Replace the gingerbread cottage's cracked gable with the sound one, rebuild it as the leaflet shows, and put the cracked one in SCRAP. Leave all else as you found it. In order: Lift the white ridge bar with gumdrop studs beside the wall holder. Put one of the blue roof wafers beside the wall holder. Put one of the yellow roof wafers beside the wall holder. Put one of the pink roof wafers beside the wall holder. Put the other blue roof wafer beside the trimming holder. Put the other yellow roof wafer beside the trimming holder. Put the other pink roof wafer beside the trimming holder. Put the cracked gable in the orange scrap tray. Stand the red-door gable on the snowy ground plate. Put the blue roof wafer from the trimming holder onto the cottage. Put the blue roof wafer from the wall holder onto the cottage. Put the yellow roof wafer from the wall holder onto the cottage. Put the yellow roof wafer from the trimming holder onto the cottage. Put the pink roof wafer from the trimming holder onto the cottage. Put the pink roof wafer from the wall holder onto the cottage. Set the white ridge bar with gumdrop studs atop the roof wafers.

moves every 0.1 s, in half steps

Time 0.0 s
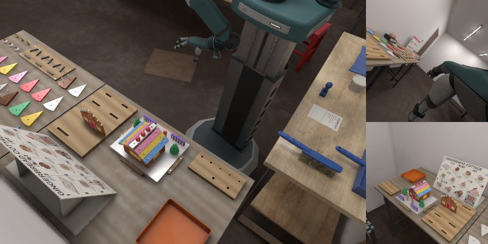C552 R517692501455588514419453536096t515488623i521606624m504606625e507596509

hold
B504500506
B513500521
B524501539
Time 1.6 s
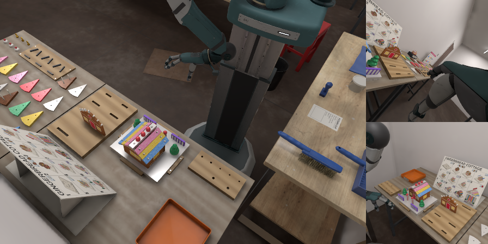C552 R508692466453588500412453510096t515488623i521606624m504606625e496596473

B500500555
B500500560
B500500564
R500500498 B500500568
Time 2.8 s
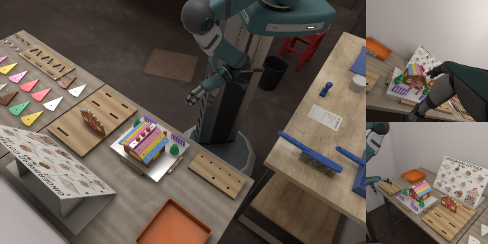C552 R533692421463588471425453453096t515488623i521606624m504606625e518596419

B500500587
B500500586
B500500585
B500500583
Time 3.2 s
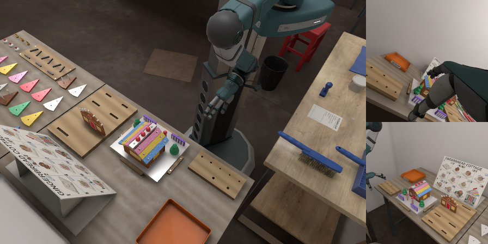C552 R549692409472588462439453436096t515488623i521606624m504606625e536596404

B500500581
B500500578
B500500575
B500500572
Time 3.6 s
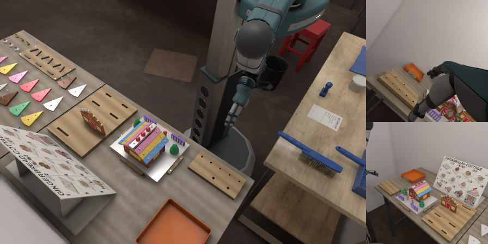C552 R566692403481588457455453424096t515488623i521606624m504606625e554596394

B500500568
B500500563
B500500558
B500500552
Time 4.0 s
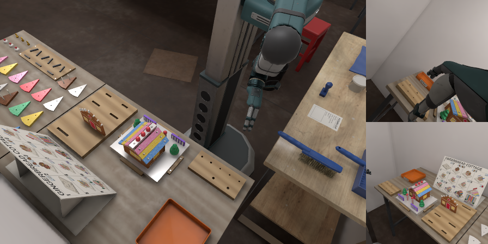C552 R580692400489588454470453417096t515488623i521606624m504606625e571596390

B500500547
B500500541
B500500535
B500500528
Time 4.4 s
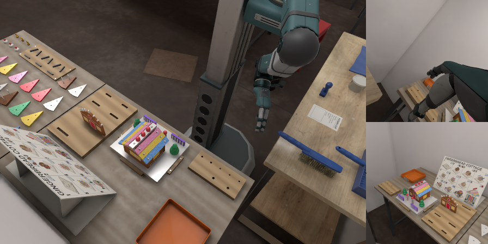C552 R590692400495588453480453414096t515488623i521606624m504606625e582596389

B500500522
R498500500 B500500515
B500500508
B498500500
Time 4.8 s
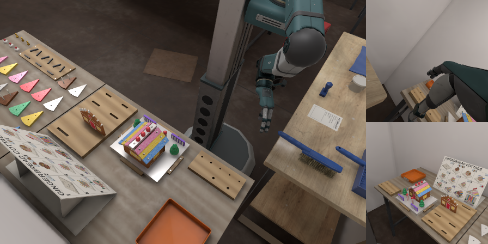C552 R592692400496588453483453413096t515488623i521606624m504606625e586596389

B491500487
B480501471
B470501455
R493498503 B461502444
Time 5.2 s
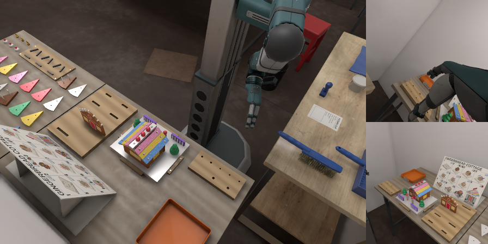C552 R577692405492588454475453415096t515488623i521606624m504606625e574596393

R498498502500500500500 B455503434
B451503428
R500500502 B450503428
B452503431
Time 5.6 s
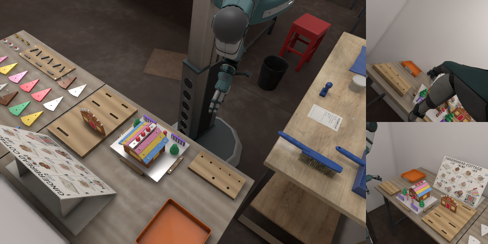C552 R545692422482588456458453422096t515488623i521606624m504606625e540596410

B457503437
B463502448
B472501462
B483501477
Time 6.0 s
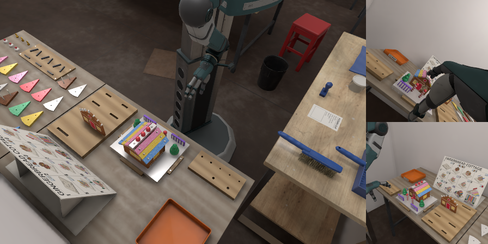C552 R526692437476588459447453429096t515488623i521606624m504606625e517596427

hold
R503500496
hold
R500500500
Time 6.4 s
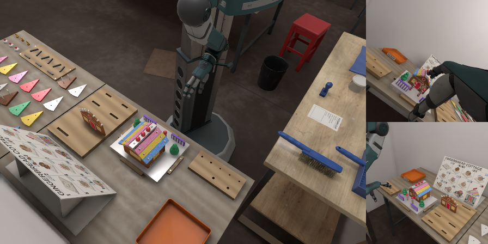C552 R526692437476588460447453429096t515488623i521606624m504606625e515596429

hold
hold
hold
R488482486502500498500t500508501i500493501m500492500
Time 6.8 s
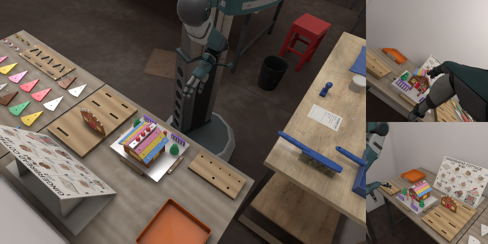C552 R525692437476588460447453429096t515488623i521605624m504606625e515596429

R472460472504502499500t500512501i500488501m500488500
R458440455508502497500t500507501i500493501m500489500
R451430446510502497500t500505500i500496500m500495500
R450422444510502497500t500504500i500498500m500499500
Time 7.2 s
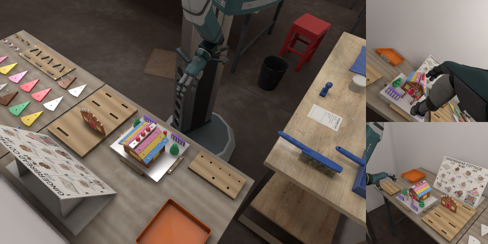C552 R516679427477591465445459427081t515499624i521595626m504594625e512573428

R449420446510502497500t500512501i500493501m500498500
R449418446510500497500t500504500i500499500
R449416446510500497500t500497500m500499500
R451414446511500496500m500501500
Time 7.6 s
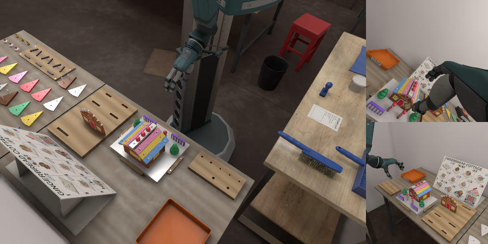C552 R505662416479594472444466425075t515502625i521593626m504593625e516540436

R453414447511500496500m500501500
R455412449511500496500
R457410451511500496500
R460408454511498496500
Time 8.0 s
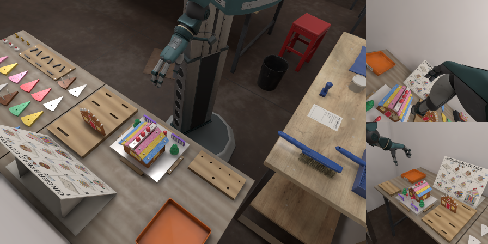C552 R497646407482596479443472422078t515500625i521593626m504594625e526516451

R462408454510498497500
R464406456511498496500
R466406459511498496500
R467408461509498495500
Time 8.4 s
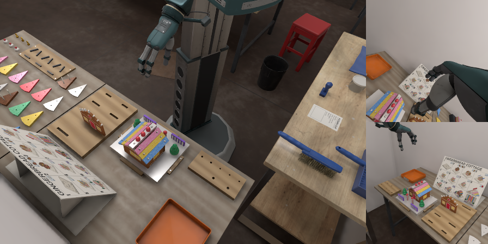C552 R489624397486598487444481419079t515500625i521593626m504594625e537503464

R471416463509498495500
R478434471507498497500
R485456480504498499500
R491478491
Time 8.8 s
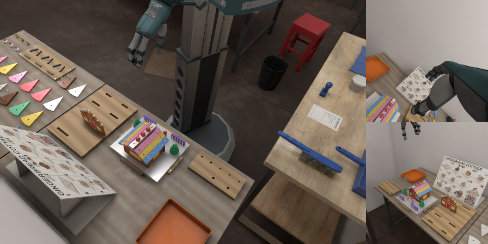C552 R485611391488599491444486418079t515500625i521593626m504594625e541500470

hold
R500500500
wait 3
R500502500
R500508500e500508500
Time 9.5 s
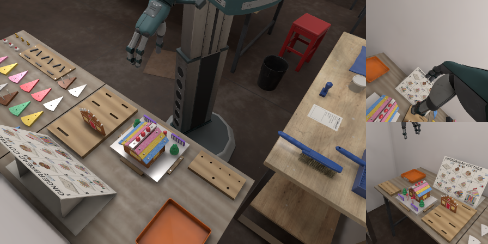C552 R484611391488599491444486418079t515500625i521593626m504594625e541500470

R500516500e500516500
R500524500e502524502
R500530500e502532502
R500538500e500540500
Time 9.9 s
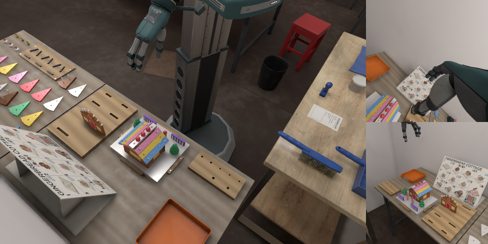C552 R484616391488599491444486418079t515500625i521593626m504594625e541505470

R500546500e498542498
R500554500e495546493
R500550500e497544495
R500542500e500542500
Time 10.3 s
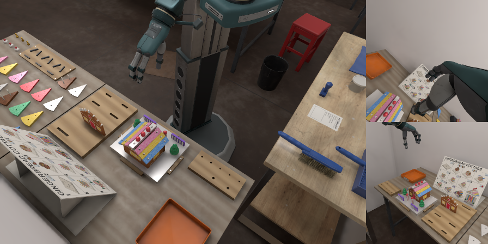C552 R484627391488599491444486418079t515500625i521593626m504594625e540514469

R500540500e502542502
R500544500e500544500
R500546500e500544500
R500546500e500544500
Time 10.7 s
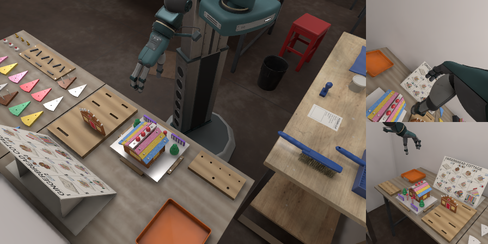C552 R484636391488599491444486418079t515500625i521593626m504594625e540523469

R500544500e500544500
R500542500e500542500
R500540500e502540502
R500542500e500542500
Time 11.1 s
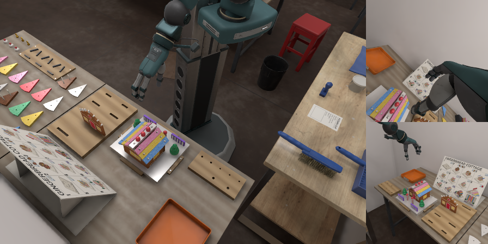C552 R484645391488599491444486418079t515500625i521593626m504594625e540533469

R500542502e500542500
R500540500e502540502
R500542500e500542500
R500540500e500542500
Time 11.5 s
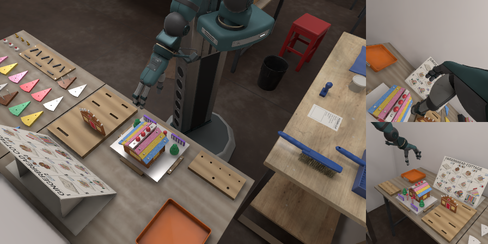C552 R484654391488599491444486418079t515500625i521593626m504594625e540542469

R500542500e500542500
R500540500e500542500
R500542500e500542500
R500542500e500542500
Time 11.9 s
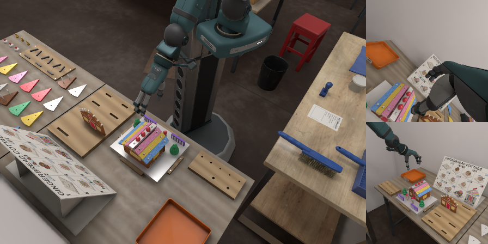C552 R484663391488599491444486418079t515500625i521593626m504594625e540550469

R500542500e500542500
R500540500e500542500
R500542500e500542500
R500542500e500542500
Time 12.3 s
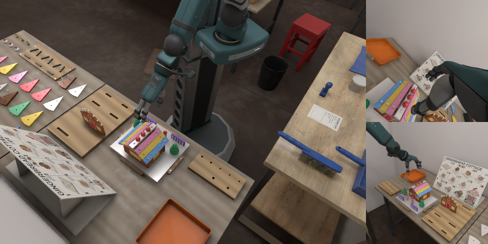C552 R484672391488599491444486418079t515500625i521593626m504594625e540559469

R500540500e502542502
R500542500e500542500
R500542500e500542500
R500540500e502540502
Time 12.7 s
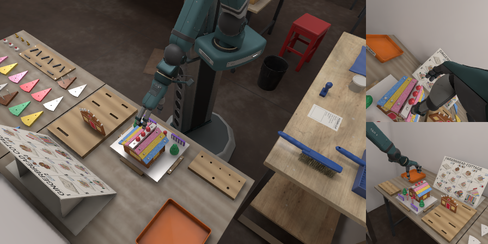C552 R484681391488599491444486418079t515500625i521593626m504594625e540568469

R500532500e505540507
R500524502e505532507
R500516502e503520505
R500508500
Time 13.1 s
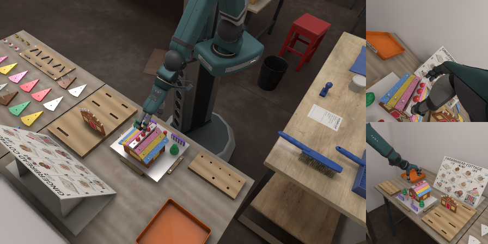C552 R484686391488599491444486418079t515500625i521593626m504594625e541575470

hold
hold
hold
R495516505
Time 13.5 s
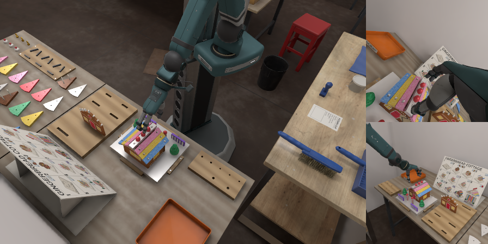C552 R484687391488599491444486418079t515500625i521593626m504594625e541575470

R490532511502502500500
R486540512
R488540510502500502500
R493536507
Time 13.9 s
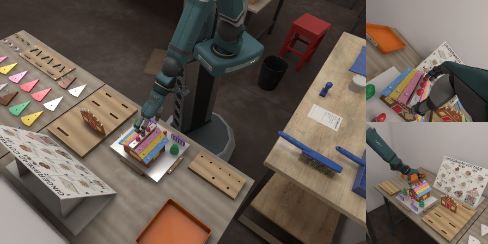C552 R482695393487599493444486418079t515500625i521593626m504594625e537578467

R497532504
R498526502
R500518500500500500500
R500510500
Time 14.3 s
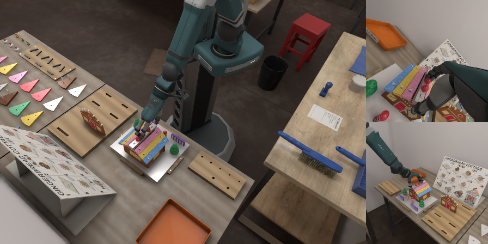C552 R482700394487599493444486418079t515500625i521593626m504594625e535580464

Rt500504500i500496500m500495500
hold
R498500498i500496500m500495500
Rt500499500i500501500m500499500
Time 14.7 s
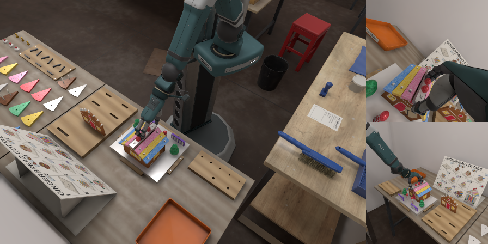C552 R482700393487599493444486418073t515502625i521590626m504590625e534580463

Rt500502500i500499500
Rt500503500
hold
Rt500503500m500498500
Ri500498500
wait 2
R500496500
R500490500
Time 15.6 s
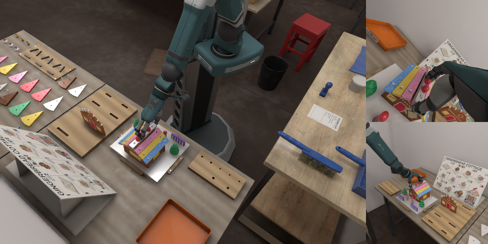C552 R482699393487599493444486418072t515502624i521590626m504590625e534580463

R500486500
R500486500
R500484500
R500482500
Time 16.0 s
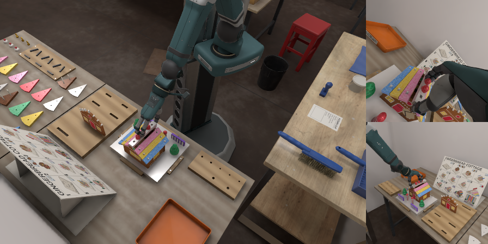C552 R481696393487599493444486418072t515502624i521589626m504590625e536579465

R500478502
R500478502
R500484500
hold
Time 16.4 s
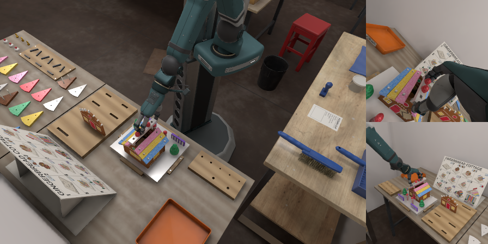C552 R482692393487599493444486418072t515502624i521589626m504590625e538577468

hold
hold
R483506520500506500500
R463512543500512500500
R444520563500516502500
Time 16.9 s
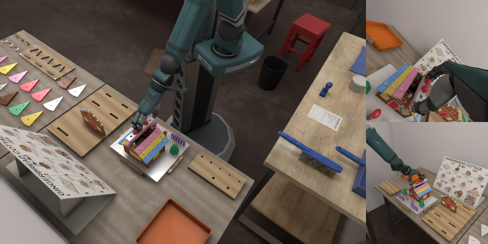C552 R478694398486599493440486421072t515502624i521589626m504590625e536577468

R433526573502520502500
R430536579502522502500
R430544579502522502500
R432556575502520502500
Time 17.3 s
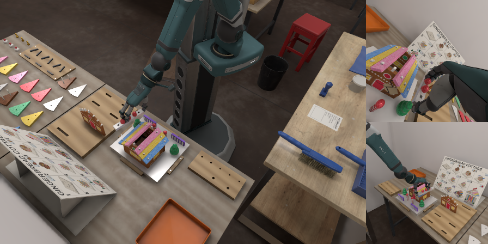C552 R464701413485599496430486430072t515502624i521589626m504590625e528580470

R437564572502518502500
R440572568502518502500
R444574563502516502500
R459570547502512502500
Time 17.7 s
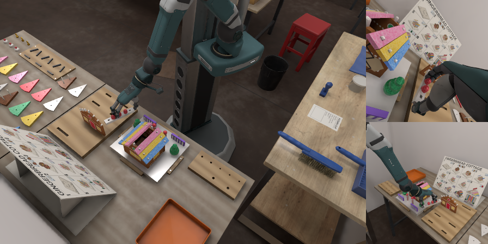C552 R452716427484599499421486440072t515502624i521589626m504590625e515589469

R476562529
R490548515500504500500
R497532508500502500500
R499514504t500501500i500499500m500499500
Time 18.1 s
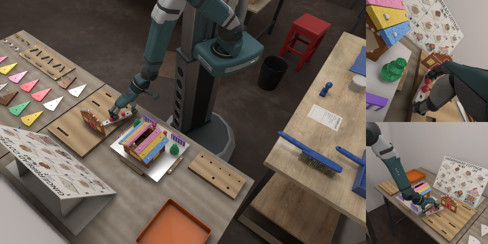C552 R449726430484599499419486443072t515502624i521589626m504590625e507596467

R500504502t500499500i500501500m500501500
Rt500497500i500503500m500503500
hold
Rt500499500
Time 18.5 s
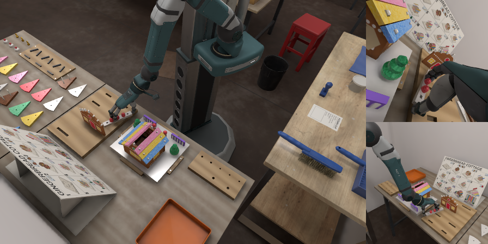C552 R449727431483599500419486442077t515500624i521592626m504592625e507597466

hold
hold
R500478498
R503456496496502499500t500506500i500495500m500494500
R511450492488510498500t500512500i500489500m500488500
